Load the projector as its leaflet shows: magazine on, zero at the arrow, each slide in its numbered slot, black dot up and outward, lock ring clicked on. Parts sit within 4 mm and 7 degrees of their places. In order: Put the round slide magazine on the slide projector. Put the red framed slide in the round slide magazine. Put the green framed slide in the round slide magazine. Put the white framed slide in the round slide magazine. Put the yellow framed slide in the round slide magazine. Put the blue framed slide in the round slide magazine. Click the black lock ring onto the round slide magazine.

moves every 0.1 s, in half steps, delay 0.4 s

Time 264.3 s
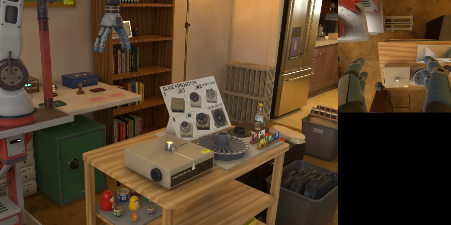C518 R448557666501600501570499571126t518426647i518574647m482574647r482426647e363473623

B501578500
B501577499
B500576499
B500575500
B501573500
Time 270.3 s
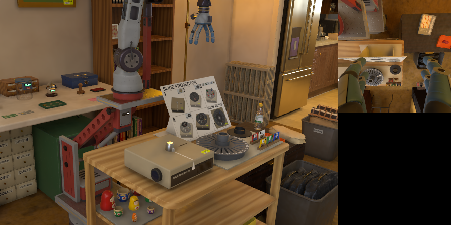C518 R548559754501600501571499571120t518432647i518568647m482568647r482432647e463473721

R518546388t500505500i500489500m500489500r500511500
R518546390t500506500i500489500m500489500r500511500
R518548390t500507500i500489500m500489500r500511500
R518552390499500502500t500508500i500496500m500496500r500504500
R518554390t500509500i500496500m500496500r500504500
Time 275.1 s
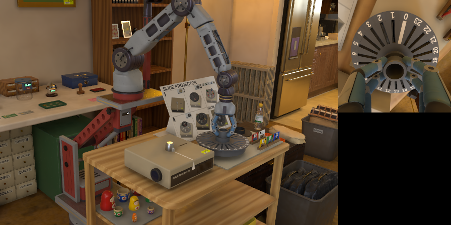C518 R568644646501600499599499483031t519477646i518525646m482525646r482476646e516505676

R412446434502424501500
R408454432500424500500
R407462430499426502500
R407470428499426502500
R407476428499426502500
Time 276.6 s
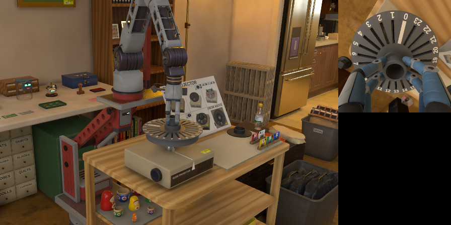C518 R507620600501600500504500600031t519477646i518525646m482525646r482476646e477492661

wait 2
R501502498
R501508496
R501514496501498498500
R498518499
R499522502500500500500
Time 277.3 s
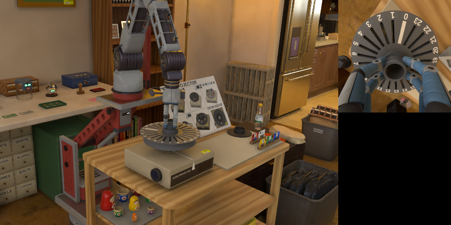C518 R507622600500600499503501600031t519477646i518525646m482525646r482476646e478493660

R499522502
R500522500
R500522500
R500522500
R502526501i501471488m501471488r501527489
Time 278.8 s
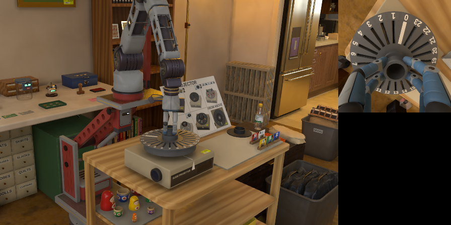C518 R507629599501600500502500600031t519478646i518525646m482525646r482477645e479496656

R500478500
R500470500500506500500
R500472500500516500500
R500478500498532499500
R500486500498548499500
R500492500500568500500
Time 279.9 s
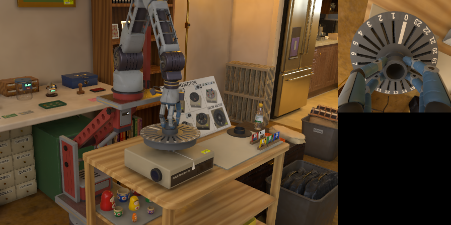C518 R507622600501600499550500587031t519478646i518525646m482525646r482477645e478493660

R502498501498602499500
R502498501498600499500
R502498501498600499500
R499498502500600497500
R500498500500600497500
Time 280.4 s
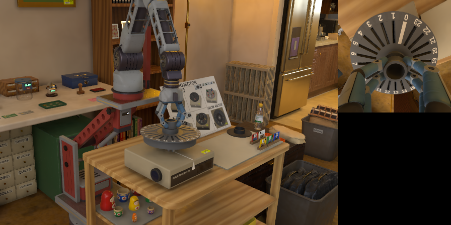C518 R507622600501600497599500516031t519478646i518525646m482525646r482477645e478492661

R500498500500602497500
R502498501498602496500
R499498502498600496500
R500496500500600497500
R500498500501600496500
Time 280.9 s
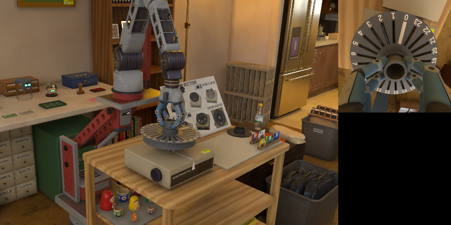C518 R507622600500600497568497427031t519478646i518525646m482525646r482477645e478492661

R502498501499594494500
R499498502498586496500
R500498500500572497500
R500498500501558498500
R500498500501542498500
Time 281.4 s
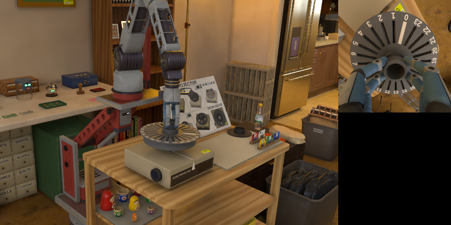C518 R507622600501600496496496400031t519478646i518525646m482525646r482477645e478492661

R502498501498526499500
R500498500498512499500
R500496500500504500500
hold
hold
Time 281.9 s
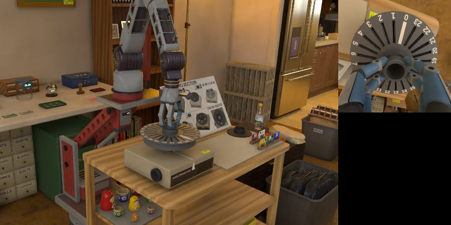C518 R507622600502600495450497414031t519478646i518525646m482525646r482477645e478492661

hold
R500504500
R501510498
R501516498
R500518500
R499520502
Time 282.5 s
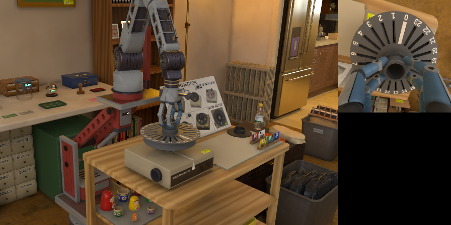C518 R507623600501600496449497414031t519478646i518525646m482525646r482477645e478492661

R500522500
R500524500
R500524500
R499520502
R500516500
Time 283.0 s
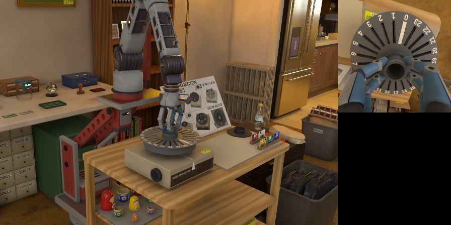C518 R507628600501600496449497414031t519478646i518525646m482525646r482477645e479494658

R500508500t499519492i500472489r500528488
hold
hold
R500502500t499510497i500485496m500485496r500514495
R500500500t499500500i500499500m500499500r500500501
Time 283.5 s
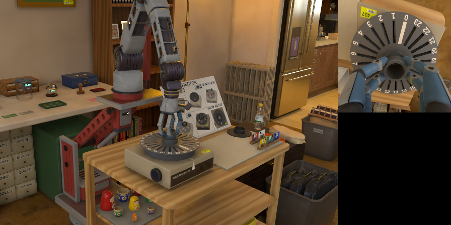C518 R507633600501600496449497414032t520478646i518526647m482526646r482477645e480497655

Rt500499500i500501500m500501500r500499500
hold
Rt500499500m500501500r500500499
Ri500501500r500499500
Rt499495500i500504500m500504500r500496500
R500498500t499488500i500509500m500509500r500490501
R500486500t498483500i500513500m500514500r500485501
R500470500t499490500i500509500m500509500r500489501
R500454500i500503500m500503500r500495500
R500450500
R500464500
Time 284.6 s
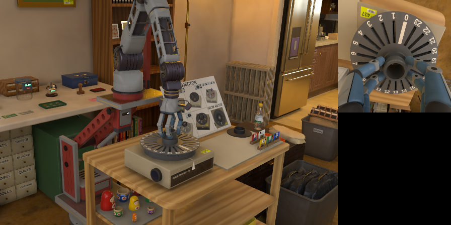C518 R507631600501600496449497414059t519463646i518537647m482538647r482464646e480496656

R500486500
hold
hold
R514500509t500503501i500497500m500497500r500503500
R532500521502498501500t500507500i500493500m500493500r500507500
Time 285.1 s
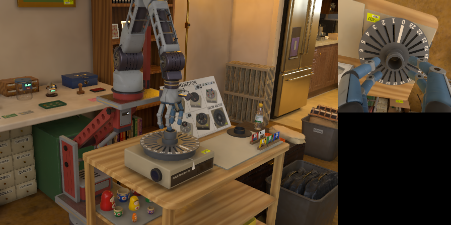C518 R507623600501600496449497414061t519461646i518539647m482539646r482462646e478492661

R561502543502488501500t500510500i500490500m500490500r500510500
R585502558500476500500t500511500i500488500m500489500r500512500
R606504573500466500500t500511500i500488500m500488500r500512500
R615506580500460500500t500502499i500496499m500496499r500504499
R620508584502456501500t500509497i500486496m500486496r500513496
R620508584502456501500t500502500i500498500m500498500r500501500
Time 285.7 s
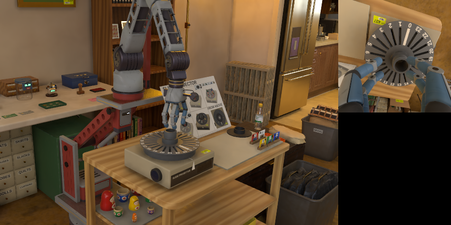C518 R516623606501600496454497411046t519469646i518531647m482531647r482469646e483492664

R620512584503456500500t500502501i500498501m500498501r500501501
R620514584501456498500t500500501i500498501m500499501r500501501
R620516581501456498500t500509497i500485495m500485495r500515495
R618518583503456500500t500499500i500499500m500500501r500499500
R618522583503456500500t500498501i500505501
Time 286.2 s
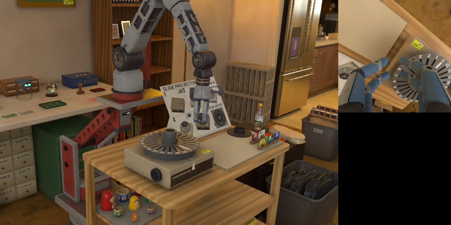C518 R549625629501600497493497400025t519479646i518520646m482520646r482480646e499494673

R618524583502456501500m500509503r500492503
R617528582500456500500
R615536580501456498500m500502500r500499501
R614546579503456500500
R609556575503458500500
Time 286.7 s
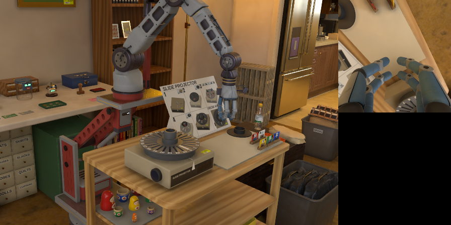C518 R576629648501600498528498404021t519480646i518517646m482518646r482482645e518503682

R593568564503462500500
R571576549501470498500
R542568527501484498500
R518548513
R503524503
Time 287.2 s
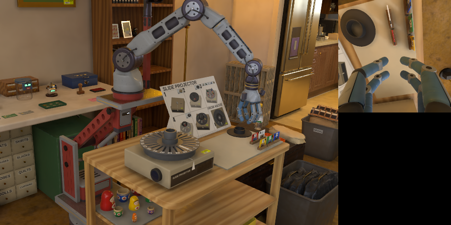C518 R605640669500600500562500422025t519479646i518520646m482520647r482480647e537521691

R500510500
hold
hold
hold
hold
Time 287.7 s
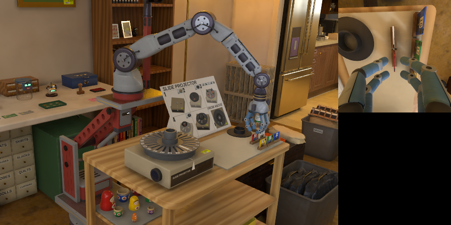C518 R613653674501600500570500429025t519479646i518520646m482521647r482480647e543530692

hold
R499512502t500503500i500497500m500496500r500504500
R499524502499498502500t500504500i500496500m500495500r500505500
R499530502t500504500m500495500r500505500
R500526500t500504500i500496500m500495500r500505500
R500518500t500504500i500496500m500495500r500505500
Rt500504500i500496500m500495500r500505500
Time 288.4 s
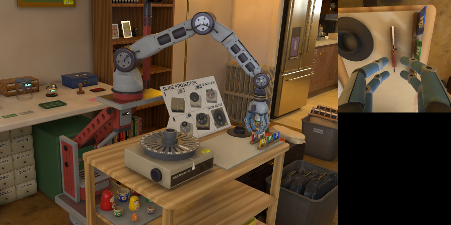C518 R613654674501600500570500428022t519481646i518519646m482519647r482481647e543531692

Rt500504500i500496500m500495500r500505500
Rt500504501i500496501m500495500r500506500
Rt500504501i500496501m500494500r500506500
Rt500505500i500495500m500494500r500505500
Rt500506499i500494499m500499499r500501499
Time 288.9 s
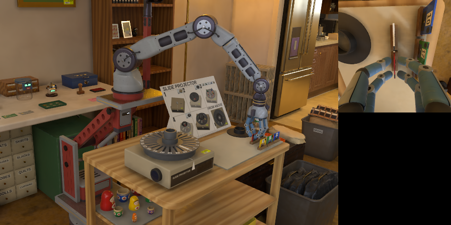C518 R613659674500600500570500429009t519488646i518513646m482511647r482489647e545534691

Rt500503498i500495498m500494497r500506497
Rt500507497i500489495m500488494r500513494
Rt500510494i500483491m500482491r500519491
R500498500t500511495m500482491
R500486500
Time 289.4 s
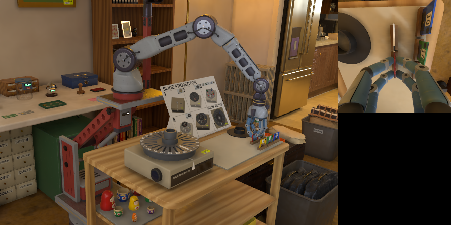C518 R613659674500600500570500429000t519493647i518509647m482508647r482492647e545534691

R500470500t500510495
R497444497
R488426490500496500500
R463418467498476499500
R436424442500456497500
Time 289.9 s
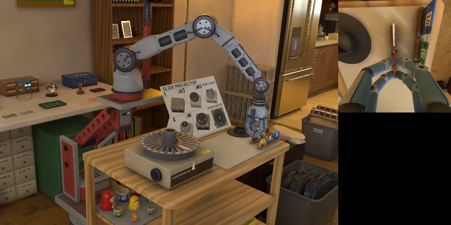C518 R613656674500600500570500429000t519493646i518507646m482507647r482494647e544532692

R418434424500438497500
R410446417497430497500
R404456415497426497500
R401462413497426497500
R401468410497426497500
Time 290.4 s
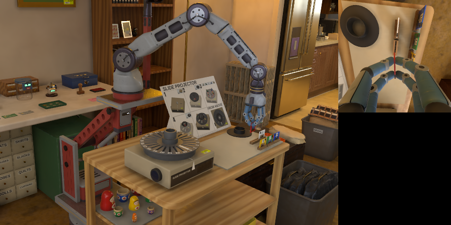C518 R601637664503600499587497451000t519493646i518507646m482507647r482494647e531515688

R399472411496426499500
R400474411494426498500
R399478411493426499500
R401480410493426499500
R401484410493424499500
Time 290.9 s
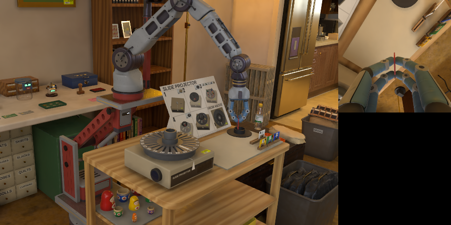C518 R576628641507600499599494514000t519493646i518507646m482507647r482494647e513502678

R398486410491424498500
R399490408491426498500
R399494408490426500500
R402498411490430500500
R412506424493450499500
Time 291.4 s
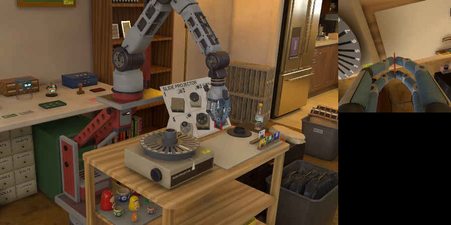C518 R551623618510599497569495572000t519493646i518507646m482507647r482494647e497496668

R429514438496472502500
R458522463
R483524483
R498518496
R500508500
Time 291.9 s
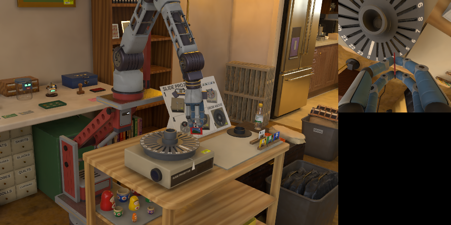C518 R527624597513599496527500596000t519493646i518507646m482507647r482494647e485497658

hold
hold
hold
R500502500
R501506498501500498500
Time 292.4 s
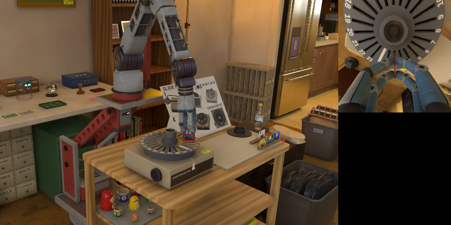C518 R525627595512599496526501597000t519493646i518507646m482507647r482494647e485499655

R504510498503502497500
R504512498503502497500
R501512498
R497512500501502498500
R496510502
R495508503
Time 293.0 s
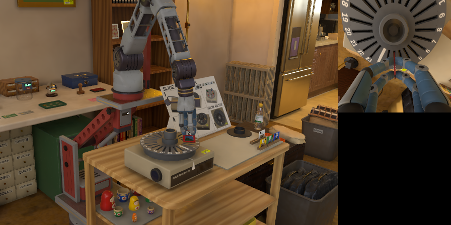C518 R526629594513599497527499596000t519493646i518507646m482507647r482494647e485500654

R497508500500500503500
R501510498501500506500
R504512498502500507500
R504512498502500507500
R503512500502500507500
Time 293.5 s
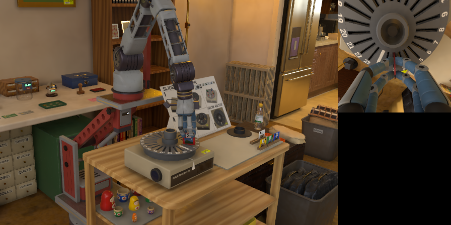C518 R525631595513599498527499596000t519493646i518507646m482507647r482494647e485501653

R503512500
R503510500502500504500
R504512498501500506500
R504512498501500506500
R503512500502500504500
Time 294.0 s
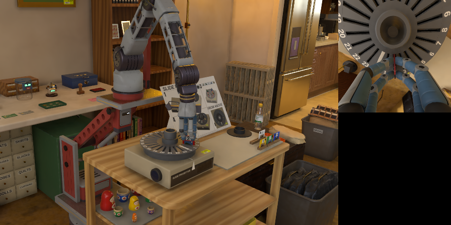C518 R526634594508600499527499596000t519493646i518507646m482507647r482494647e488504651

R501512498502500504500
R503512500501500506500
hold
hold
hold
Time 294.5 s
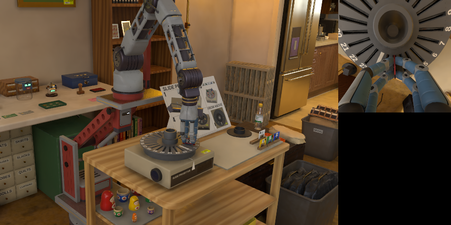C518 R526638594503600500528499596000t519493646i518507646m482507647r482494647e491507649

Rt500505498i500491496m500490496r500510496
Rt500501500i500499500m500499500r500501500
R500498500t500499500i500501500m500501500r500499500
hold
R500500500t500499499i500500499m500500499r500500499
Ri500501499m500501499r500499499
Rt500496500i500504500m500504500r500496500
R500498500t500491500i500509500m500509499r500490499
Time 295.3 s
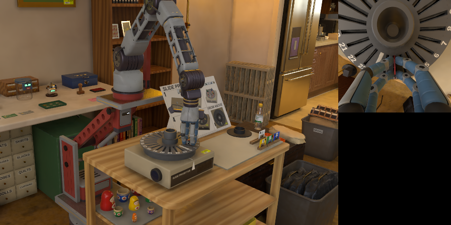C518 R527638594502600500528499596001t519492647i518509647m482509647r482492647e491507649

R500486500m500508500r500491500
R502470501t500495500i500505500m500505500r500494500
R514462509
R532464521500496500500
R561474543500488500500
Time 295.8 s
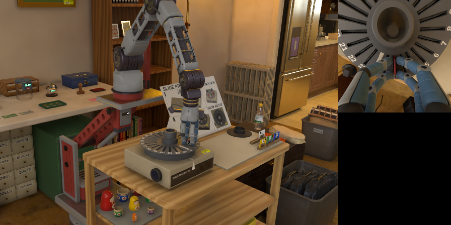C518 R527638594502600500527499596013t519485646i518514646m482514646r482486646e491507649

R585484560500478500500
R605494574500470500500
R611500579500466500500
R614504582500466500500
R614506582500466500500
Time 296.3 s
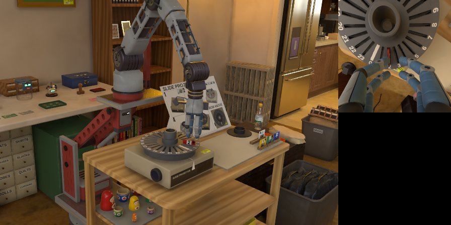C518 R535630600502600500522499598019t519482646i518517646m482517646r482482646e495503657

R614508582500464500500
R615512580501464498500
R614516579501466498500
R613516581500466500500
R613518581498464499500
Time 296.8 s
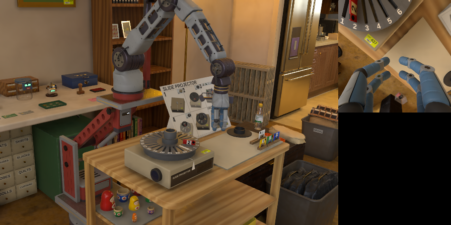C518 R564630621501600500492500600019t519482646i518517646m482517646r482482646e511506667

R613522581500464500500
R611526579500466500500
R611530579500466500500
R611534579500466497500
R608542577501466498500
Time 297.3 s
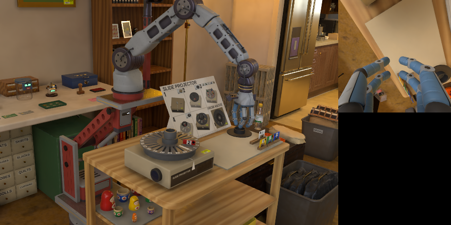C518 R593634642501600500461500592019t519482646i518517646m482517646r482482646e528516677

R594550568500470500500
R577558554500478500500
R547552534500488497500
R521540515
R507520504
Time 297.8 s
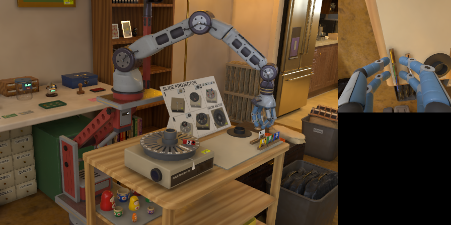C518 R623644664500600500434500575019t519482646i518517646m482517646r482482646e544536687

hold
R500500500500500500500
hold
R498500499
hold
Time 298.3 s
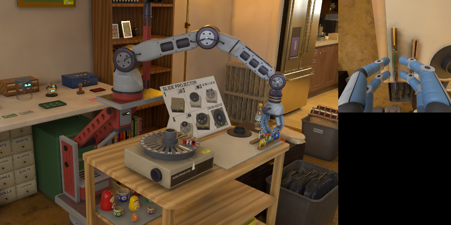C518 R630653668501600500430500571019t519482646i518517646m482517646r482482646e549546689

hold
hold
R500512500t500501500i500499500m500499500r500501500
R499522502t500504500i500496500m500495500r500505500
R499530502
R499526502t500504500i500496500m500495500r500505500
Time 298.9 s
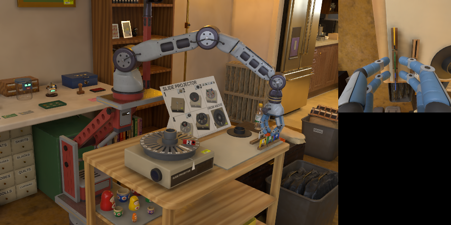C518 R630653668501600500430500571019t519482646i518517646m482517646r482482646e549546689

R500518500t500504500i500496500m500495500r500505500
R502506501t500504500i500496500m500495500r500505500
Rt500504500i500496500m500495500r500505500
R500500500t500504500i500496500m500495500r500505500
Rt500504500i500496500m500495500r500505500
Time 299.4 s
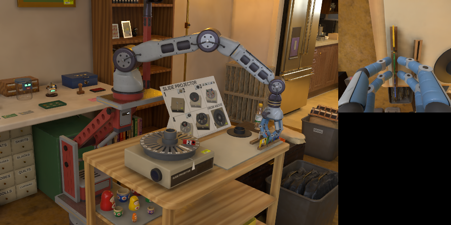C518 R630659669500600500430500571009t519488646i518513646m482512647r482488647e550550689

Rt500504500i500496500m500500499r500500499
R500500500500498500500t500502499i500497498m500495497r500505497
Rt500505497i500491495m500488494r500511494
Rt500509495i500485492m500483492r500517492
R500498500t500510495i500484493m500483492r500518492
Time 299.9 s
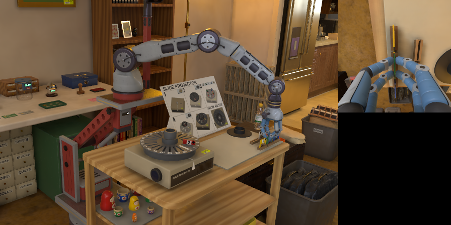C518 R630659669501600500430500571000t519493647i518509647m482508647r482492647e550550689

R500484500i500485493
R498466499r500517492
R493442496
R481424489500506500500
R453412472500528500500
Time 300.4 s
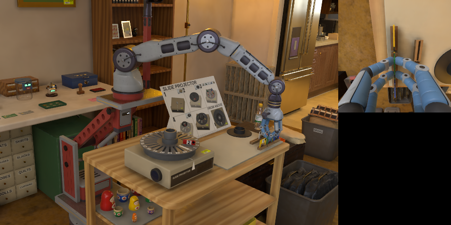C518 R630658669500600500429500571000t519493646i518507646m482507646r482493646e550549689

R422412456499552502500
R400420445497570503500
R394428440497580503500
R389436436496586502500
R386440437496588502500
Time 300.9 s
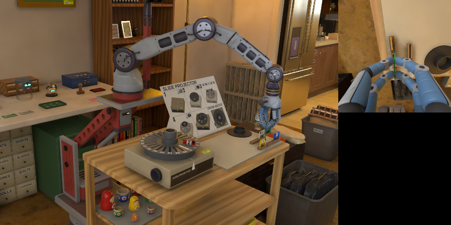C518 R621639663501600500443501582000t519493646i518507646m482507646r482493646e542530688

R383446437496586502500
R382450433496586502500
R382452433496586502500
R382456433496586502500
R379460433496586502500
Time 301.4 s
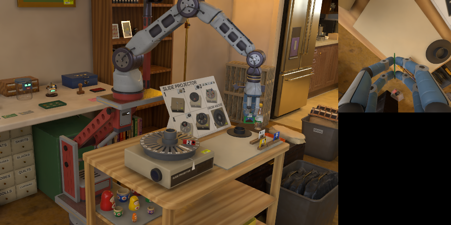C518 R592623647499600497514503599000t519493646i518507646m482507646r482493646e522507682

R377462432494588501500
R379466430493588502500
R379470430493586502500
R377476432494586501500
R376480431493586499500
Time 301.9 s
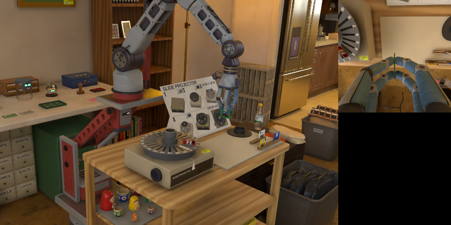C518 R561612630497600496579505561000t519493646i518507646m482507646r482493646e502494678

R376486431493586499500
R376492431493584499500
R376502431493586499500
R377514432490586500500
R380534434490586500500
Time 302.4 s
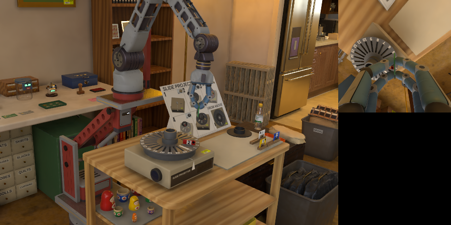C518 R526605610494600495598505480000t519493646i518507646m482507646r482493646e485487674

R391554440491580498500
R417576452493560499500
R445588470494536501500
R473576485497516500500
R491552495
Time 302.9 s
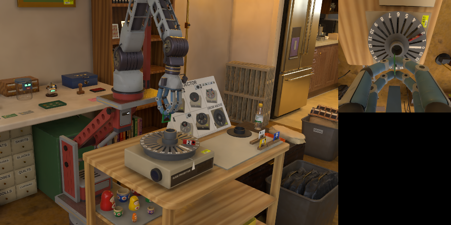C518 R498612595492599494564501423000t519493646i518507646m482507646r482493646e474489664

R500524500
hold
hold
R502500501
hold
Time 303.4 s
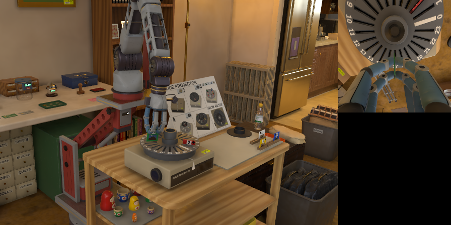C518 R491627590491599493550499413000t519493646i518507646m482507646r482493646e474496654

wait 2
R500502500t500510495m500484493
R501506498
R503510500
R503512500
R502512501
